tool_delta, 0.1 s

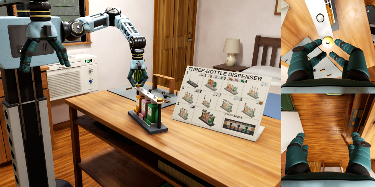R -299 165 805, 0 100 0, 74 0 67, 112, tips 19 -66 131, 19 66 131, -19 66 131, -19 -66 131. L -14 378 1350, 0 100 0, -99 0 -12, 30, tips 19 23 131, 19 -22 131, -19 -12 128, -19 11 128. Base. Camera 548, 0 31 95, 100 -1 0

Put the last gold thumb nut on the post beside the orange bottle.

R500500500 L500500500500500500503t500501500i500498500m500490503r500512503 B500500500
